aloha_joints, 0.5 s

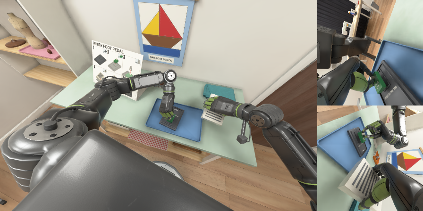R joints 43 40 -49 112 57 -58 -48, 505 -88 123, 59 -1 -81, -1 100 -1, 96, tips 14 -11 123, 20 102 125, 4 99 126, -13 99 123, -27 92 108. L joints 58 34 -68 85 109 -102 -146, 382 115 65, -6 -50 -86, 99 -11 0, 0, tips 15 -36 124, 16 -59 125, 7 -45 63, -10 -43 57, -22 -41 52. Torso joints 431. Base. Head 28 54. Camera 88 34 590, 52 27 -81, 46 -89 0
[1.010, 0.601, -1.186, 1.481, 1.900, -1.787, -2.555, 0.00, 0.015, -0.036, 0.124, 0.016, -0.059, 0.125, 0.007, -0.045, 0.063, -0.010, -0.043, 0.057, -0.022, -0.041, 0.052, 0.754, 0.700, -0.857, 1.958, 1.000, -1.011, -0.843, 1.00, 0.014, -0.011, 0.123, 0.020, 0.102, 0.125, 0.004, 0.099, 0.126, -0.013, 0.099, 0.123, -0.027, 0.092, 0.108, 0.431, 0.000, 0.000, 0.000, 0.482, 0.943]

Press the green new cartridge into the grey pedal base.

[1.010, 0.578, -1.201, 1.448, 1.895, -1.813, -2.576, 0.00, 0.016, -0.044, 0.122, 0.017, -0.052, 0.123, 0.007, -0.045, 0.064, -0.010, -0.043, 0.057, -0.022, -0.041, 0.052, 0.755, 0.700, -0.857, 1.959, 1.001, -1.012, -0.843, 0.85, 0.013, 0.030, 0.126, 0.020, 0.086, 0.128, 0.005, 0.077, 0.125, -0.012, 0.089, 0.124, -0.027, 0.094, 0.107, 0.431, 0.000, 0.000, 0.000, 0.481, 0.943]
